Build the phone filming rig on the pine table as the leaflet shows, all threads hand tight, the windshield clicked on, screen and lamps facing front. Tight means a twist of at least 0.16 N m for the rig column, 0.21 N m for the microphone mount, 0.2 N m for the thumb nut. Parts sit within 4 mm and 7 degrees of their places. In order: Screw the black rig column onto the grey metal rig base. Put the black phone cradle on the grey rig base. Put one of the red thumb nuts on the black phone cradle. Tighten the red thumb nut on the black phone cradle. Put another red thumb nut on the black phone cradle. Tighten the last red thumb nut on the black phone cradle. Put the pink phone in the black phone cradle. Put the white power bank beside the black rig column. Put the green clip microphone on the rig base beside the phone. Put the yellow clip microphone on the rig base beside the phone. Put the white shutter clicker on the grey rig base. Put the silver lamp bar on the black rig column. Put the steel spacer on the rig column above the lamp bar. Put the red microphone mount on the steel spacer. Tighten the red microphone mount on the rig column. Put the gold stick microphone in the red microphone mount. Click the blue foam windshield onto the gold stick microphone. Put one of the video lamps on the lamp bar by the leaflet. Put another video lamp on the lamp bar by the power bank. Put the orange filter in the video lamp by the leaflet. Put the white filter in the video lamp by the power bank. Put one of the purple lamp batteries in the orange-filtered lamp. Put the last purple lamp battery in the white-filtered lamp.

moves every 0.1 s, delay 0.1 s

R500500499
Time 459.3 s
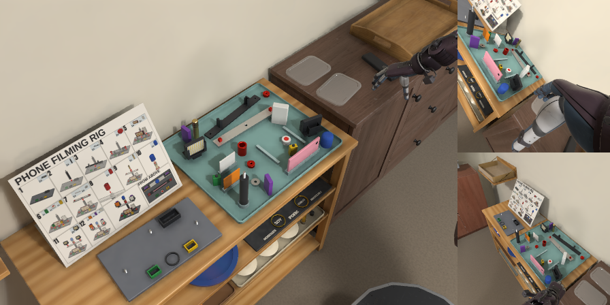C549 R621734511500600500412500548081t513490603i518589604m503590605r489590602l476588586e678642473

R500498499
R500494499e500495501
R499488499e500489501
R499483499e500483502
R499478499e500479500
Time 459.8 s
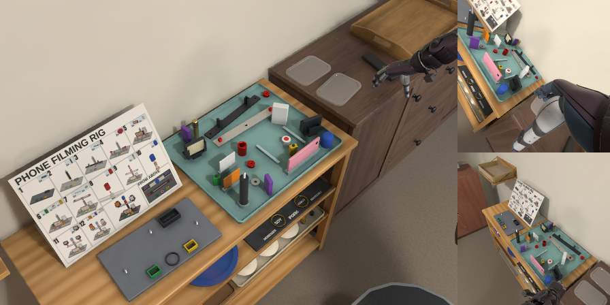C549 R621732512500600500412500548081t513490603i518589604m503590605r489590602l476588586e678640473

R500473499e500475497
R500472499e500475497
R500473499e500475498
R499476499e500477500
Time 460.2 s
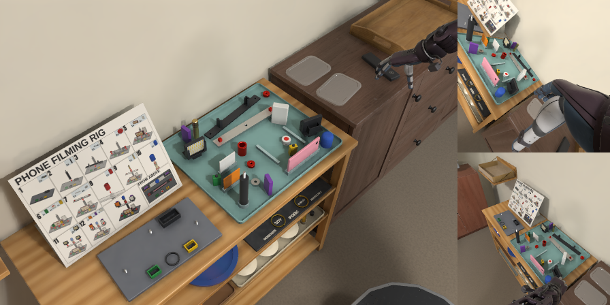C549 R621722511500600500412500548081t513490603i518589604m503590605r489590602l476588586e677630472

R499477499e500478500
R499479499e500479501
R500478499e500478500
R500478499e501479501
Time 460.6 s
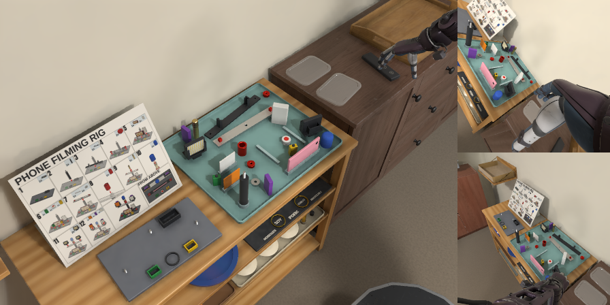C549 R621713512500600500412500548081t513490603i518589604m503590605r489590602l476588586e677621472

R500478499e501479502
R499476499e501477501
R499476499e500477501
R499476499e501477501
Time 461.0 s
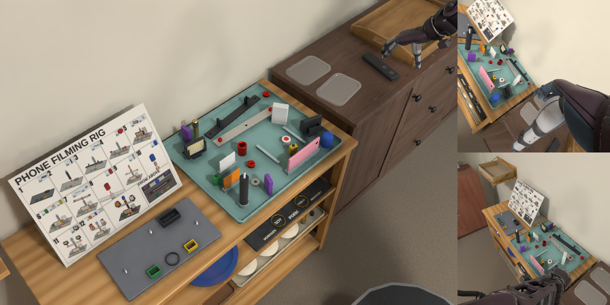C549 R621704512500600500412500548081t513490603i518589604m503590605r489590602l476588586e677612472

R500477498e501477501
R500477499e501477501
R500477499e500478501
R499477499e500478501
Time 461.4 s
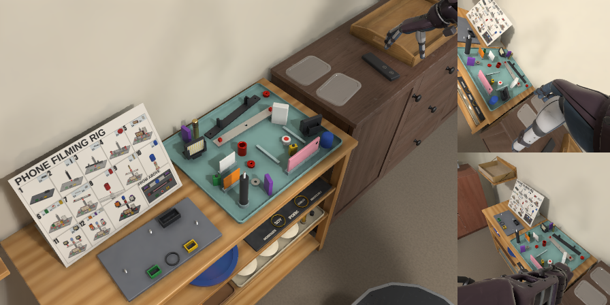C549 R621695511500600500412500548081t513490603i518589604m503590605r489590602l476588586e677603472

R499477499e500477501
R499480499e501480503
R500484499e503483506
R500490499e502490504
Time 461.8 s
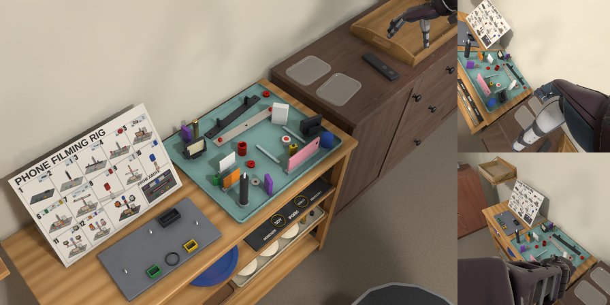C549 R621686512500600500412500548081t513490603i518589604m503590605r489590602l476588586e677594472

Re501496502
hold
hold
B501501500
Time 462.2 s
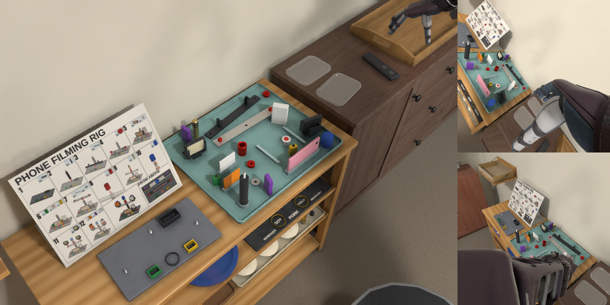C549 R621684512500600500412500548081t513490603i518589604m503590605r489590602l476588586e678592473

B503505500
B508511500
B513518501
B517524501
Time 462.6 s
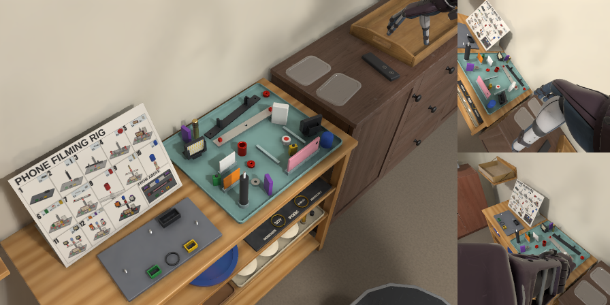C549 R619684510500600500412500548081t513490603i518589604m503590605r489590602l476588586e675591472

B521531501
B526537501
B530542501
B533546502
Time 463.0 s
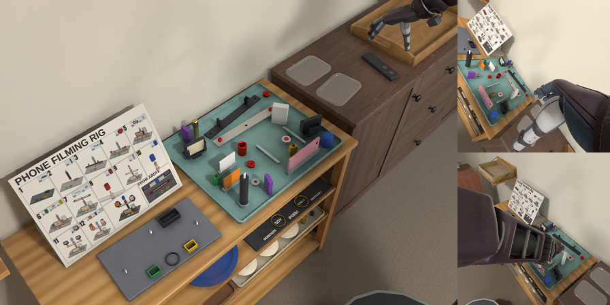C549 R603684502500600500412500548081t513490603i518589604m503590605r489590602l476588586e661591465

B535550502
B538554502
B540557501
B541559502
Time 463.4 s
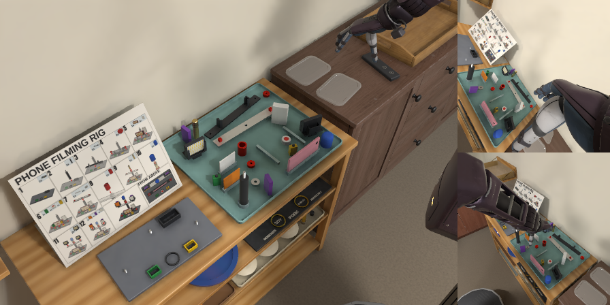C549 R578684491500600500412500547081t513490603i518589604m503590605r489590602l476588586e638591454

B542560502
B543560502
B543560502
B540558502
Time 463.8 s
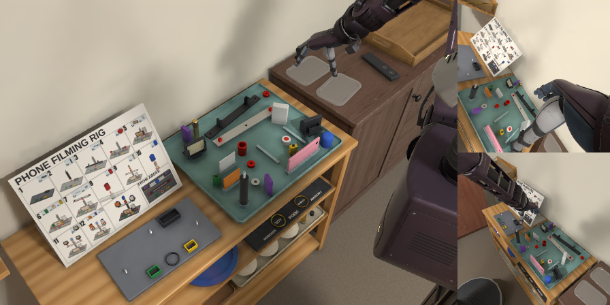C549 R550684476500600500412500547081t513490603i518589604m503590605r489590602l476588586e610591441

B540557502
B538554502
B536551502
B532546501
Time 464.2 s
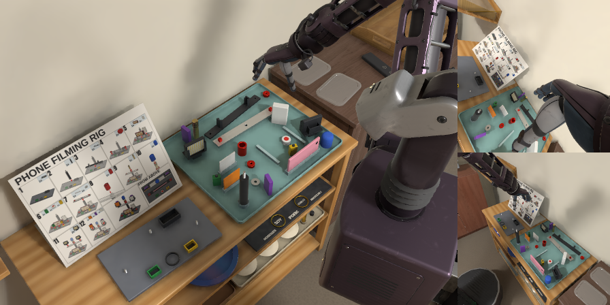C549 R523684463500600500411500546081t513490603i518589604m503590605r489590602l476588586e583591428

B529541501
B525536501
B522531501
B518524501
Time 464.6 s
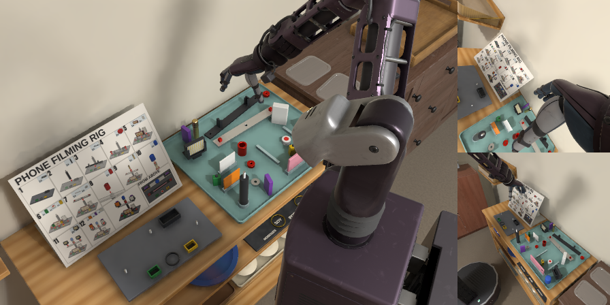C549 R504684454500600500411500546081t513490603i518589604m503590605r489590602l476588586e564592418

B513518501
B508512500
hold
hold
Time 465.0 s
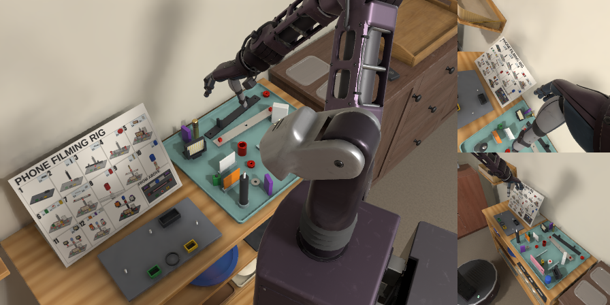C549 R496684450500600500411500546081t513490603i518589604m503590605r489590602l476588586e555592413

hold
hold
hold
hold
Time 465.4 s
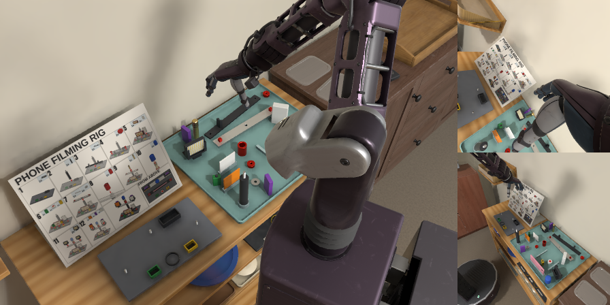C549 R498684450500600500411500546081t513490603i518589604m503590605r489590602l476588586e555591413

Rm500499500
Ri498500500m500487500r500493501l500499501
Ri497500500m500460488r500468497l501483506
Ri496500500m501454471r501447475l505456499
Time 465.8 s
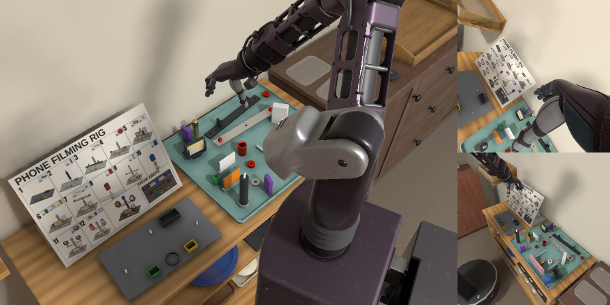C549 R497684450500600500411500546081t513490603i517589604m503581605r489585603l476587586e555591413

Ri497500500m502465461r502455458l506448476
Rm502485469r501477462l504465460
Rr501496479l501489469
Rr500499494l500501486
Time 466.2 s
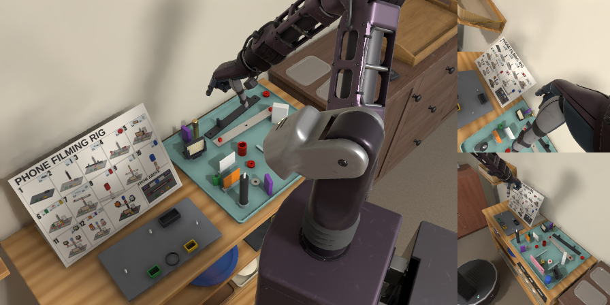C549 R497684450500600500411500546061t513490603i513589604m505537565r491533562l482532559e555591413

Rr500500498l500500496
R502508499t500511501i500489501r500500496l501500497
R505523499500501500500
R508538498500502500500t500514501i500486501
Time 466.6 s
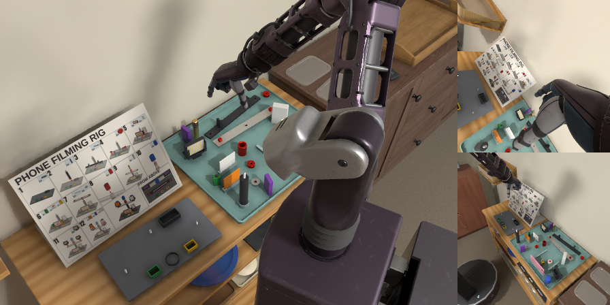C549 R498686450500600500411500546052t513495604i513582605m505537563r491533557l482533551e555592413

R511547499500502500500t500512500i500487500
R511550499500502500500t500505500i500498500
R511552498500502500500t500506500i500494500m500500499l500500499
R511552497501503500500m499500500
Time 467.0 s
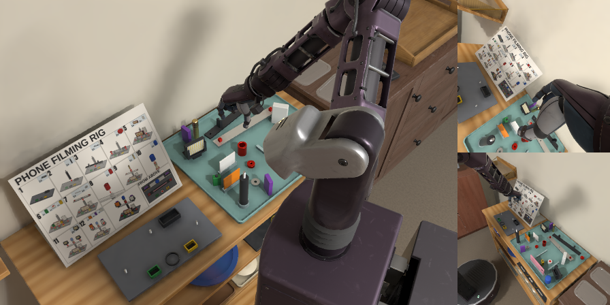C549 R502704450500600500413500548034t513507605i513571605m505537563r491533556l482533550e562606425

R511551497501503500500
R510551497t500503500e514553516
R509552498500502500500t500505499i500494499
R507551499500503500500t500501500i499500500m501500500l500500501
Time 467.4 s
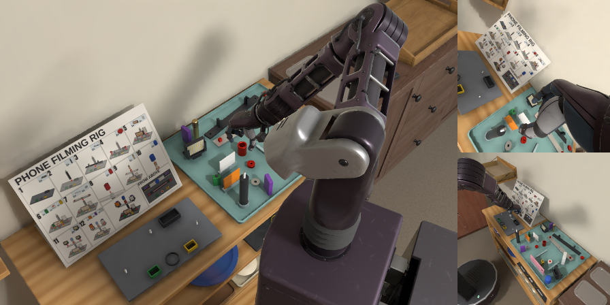C549 R506725449500600500414500551028t513511605i513566605m505537562r491533555l482533550e569627434

R505548499
R504540499501502500500
R502530498i500501500
R500518498
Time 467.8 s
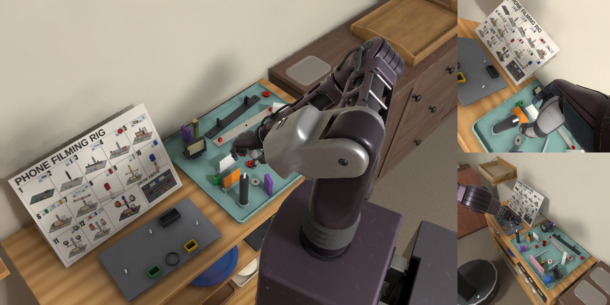C549 R509743449500600500416500554027t513512605i512566606m505537562r491533555l482533550e574648436

R499508499
hold
hold
hold
hold
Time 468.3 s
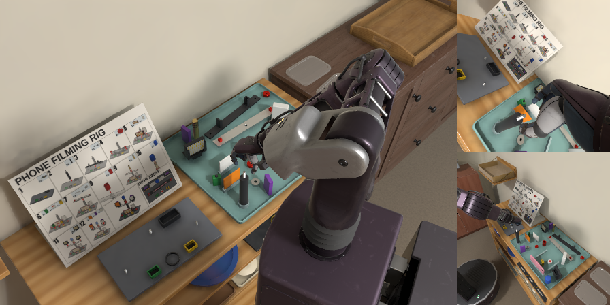C549 R509746449500600500416500554028t513512605i512567605m506537562r491533555l482533550e575655435

hold
R499499499
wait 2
R499507499499500499500
R499515500
R500520500
R500522500
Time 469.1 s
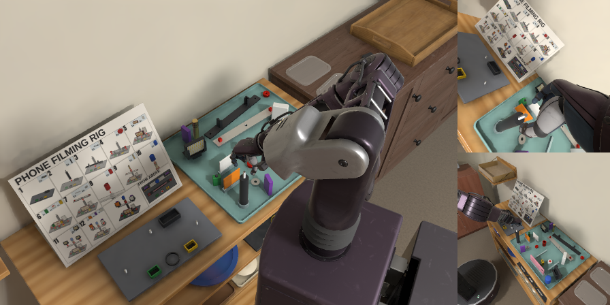C549 R508749449501600499416501554028t513512605i512567605m506537562r491533555l482533550e576658434

R500523499
R499522499
R499515499
R499508499
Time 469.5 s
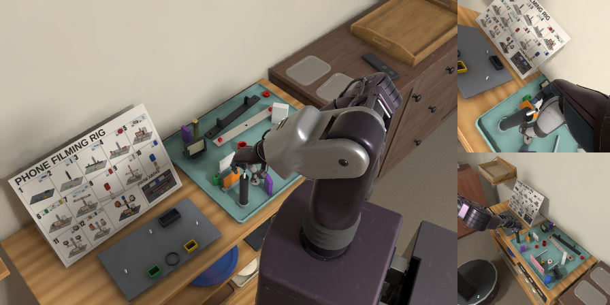C549 R509758449500600499416501554028t513512605i512567605m506537562r491533555l482533550e577669432

R499503499
hold
hold
hold
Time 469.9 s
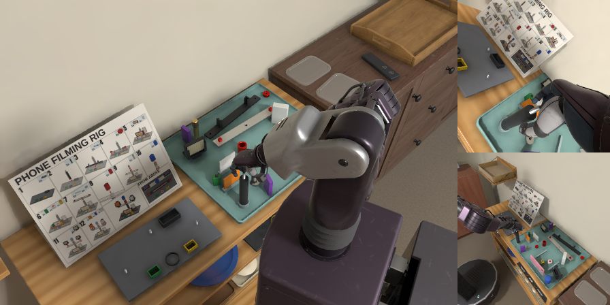C549 R508760449501600499416501554028t513512605i512567605m506537562r491533555l482533550e577671431

Rt500505500i500495500
hold
Rt500505500i500495500
Rt500505500i500494500
Rt500505500i500494500
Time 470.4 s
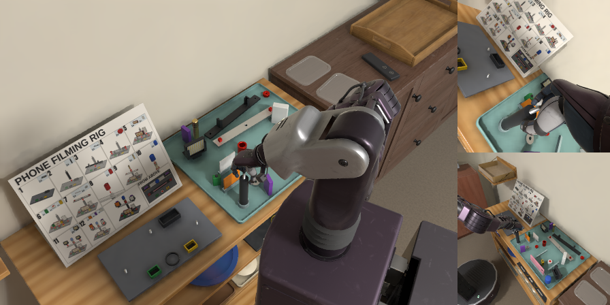C549 R508760449501600499416501554020t513516605i513562605m506537562r491533555l482533550e577671431

Rt500505500i500494500
Rt500505500i500494500
Rt500502499i500498499
Rt500508498i501491498m500500499r500501499l500500499
Rt501515496i502485495m500500497r500500498l501500498
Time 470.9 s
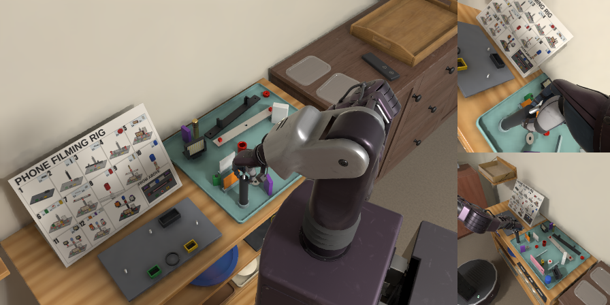C549 R508760449501600499416501554014t513520605i512556606m506537562r491533555l482533550e577671431

Rt502519495i503482494r500500497
Rm500500497l501500498
R500497499t502520494i503483494m500500497r500500498l501500498
R500493499r500500498l500500498
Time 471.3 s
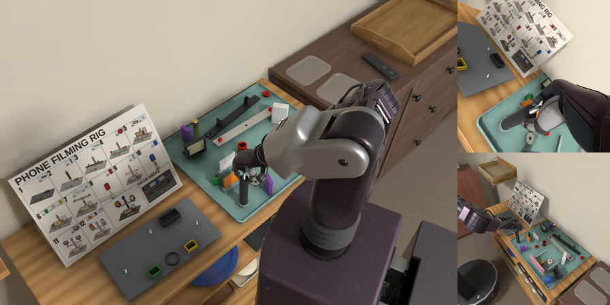C549 R508760449501600499416501554012t513521605i513555605m506537560r492533553l482533548e577671431

R500486500m500500497r500500498l500500498
R500479500
R499480499i503482494m500500497r500500498l500500498
R499488498
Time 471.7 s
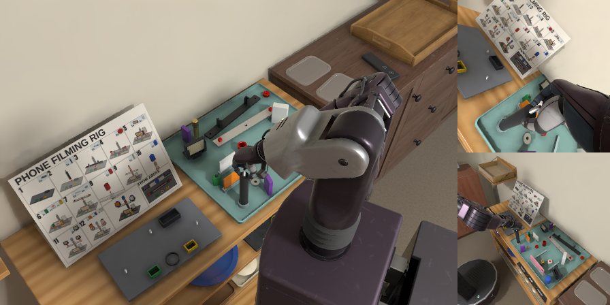C549 R509756450501600499416501554012t513521604i513555605m506537556r492533551l482533546e577666432

hold
R500499499m500501498r500501498l500501499
hold
R497499497500499500500
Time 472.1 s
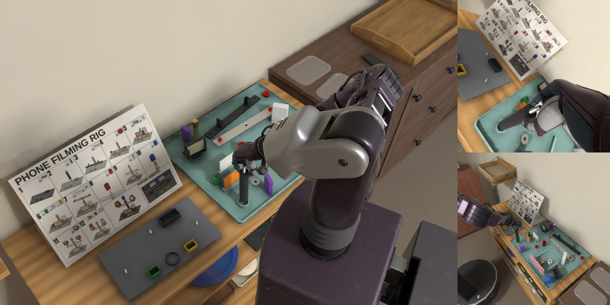C549 R509753449501600499416501554012t513522604i514555605m506537554r492533549l482533544e577663433

R487498486500495500500
R474496475500491500500t502518495r500501499l500501499
R463495467500487500500
R457494462500485500500
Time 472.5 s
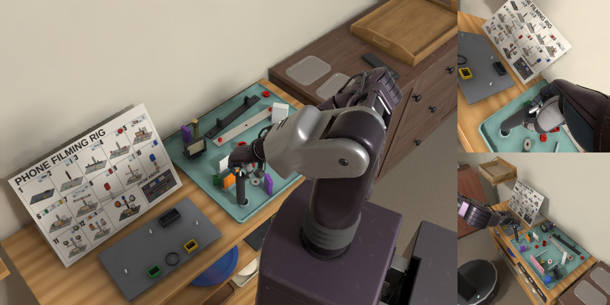C549 R504752445501600499413501549013t513521604i514555605m506538553r492534548l482534544e577666433

R453494462500484501500
R452494465500484501500
R450494469499484501500
R448494474499484500500
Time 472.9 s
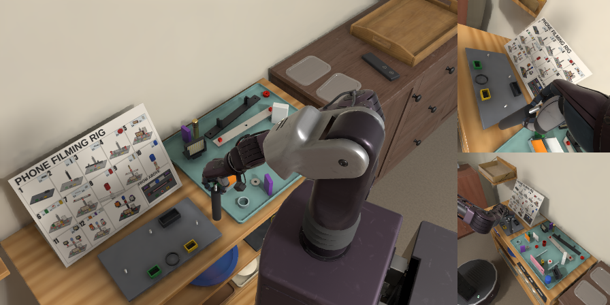C549 R486750431500600500404500530013t513521604i514555605m506538553r492535547l481535543e570680431

R445494481500485500500
R443494487500485500500
R442495494500484501500
R442496500500484501500
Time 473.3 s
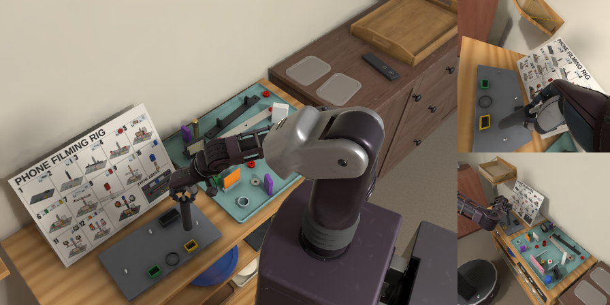C549 R465749422501600499400501509013t513521604i514555605m506538553r492535547l481535543e553691430

R445499504500485501500
R450503504500487501500t503519495r500501500
R467511502500491501500
R485516501501495500500
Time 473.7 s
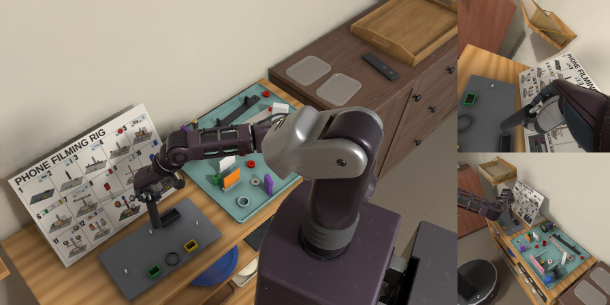C549 R443749423501600498401500488013t513521605i514555605m506538553r492535547l481535543e531694427

R498513500
hold
hold
hold
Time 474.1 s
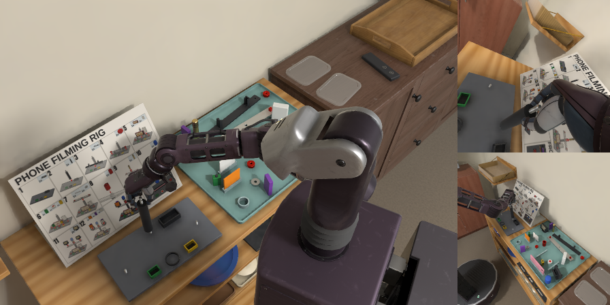C549 R439753424501600498401501484012t513522605i514555605m506538553r492536547l481535543e526695425

hold
hold
hold
R501499499
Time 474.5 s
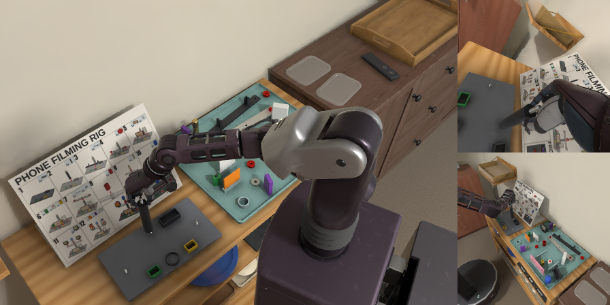C549 R439753424501600499401500484012t514522605i514555605m506538553r492536547l481535543e526695425

hold
R501499499
hold
hold
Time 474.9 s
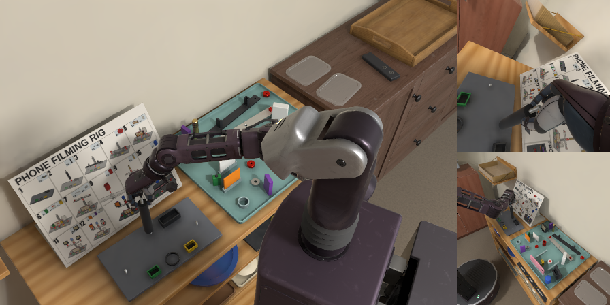C549 R439753424501600499401500484012t514522605i514555605m506538553r492536547l481535543e526695425

hold
R501500499
R501501499501500499500
hold
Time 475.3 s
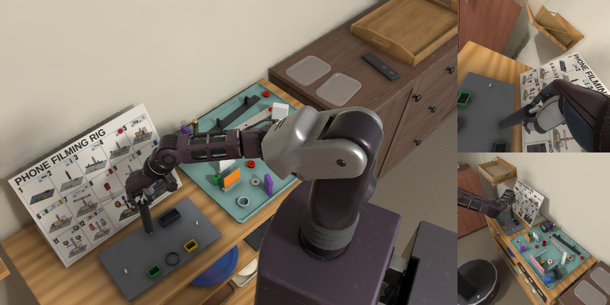C549 R439754424501600499401500484012t514522605i514555605m506538553r492536547l481535543e526695425

hold
hold
R501499499
R501500499
R501501499
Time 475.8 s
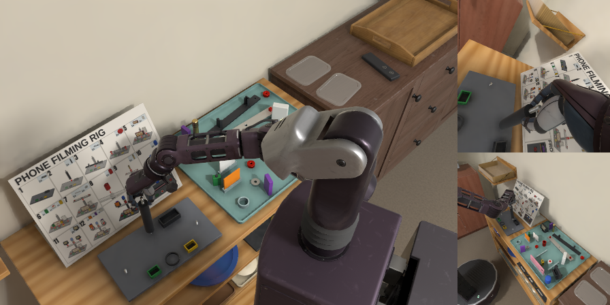C549 R440754424502600499401501484012t514522605i514555605m506538553r492536547l481535543e526695425

R500503499
R500504499
R500505499
R501505499
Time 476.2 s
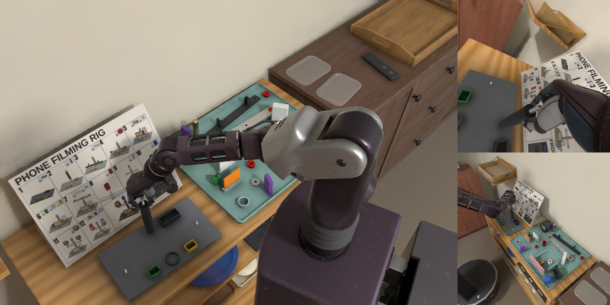C549 R440756424502600499401501484012t514522605i514555605m506538553r492536547l481535543e526696424

R501505498
R501504498
hold
R500499499
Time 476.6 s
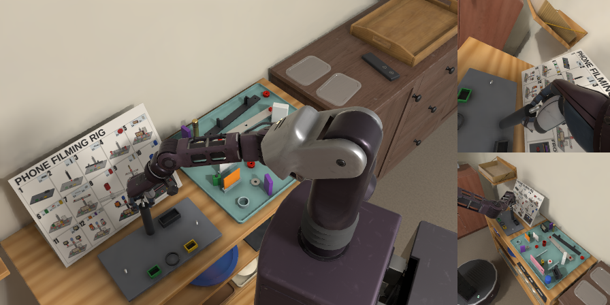C549 R440757424501600499401501484012t514522605i514556606m506538553r492536547l481535543e526697423

R500499499
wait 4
Rt501514496i501487496
R501499498t501505499i501495499m500500501r500500501l500500501
Rt500496500i500504500m500500502r500499502
Rt498496500i502504500l500499502
Rt493497500i507502500m500500502r500500502
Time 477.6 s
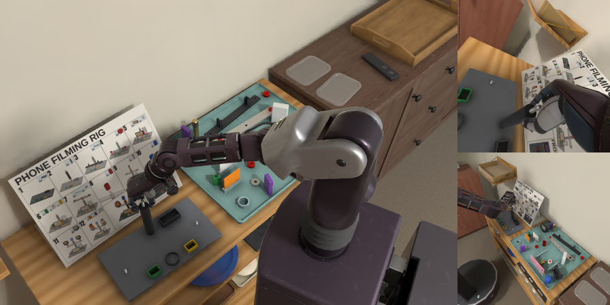C549 R440757424502600499401501484015t513520605i514558606m506538554r492535548l481535544e526697423

Rt487502500i512497500m500500502r500500502
Rt486506500i513494500l501500501
R500500499t491508500i508493500m500500502
Rt500510500i501491499r500500501l500500501
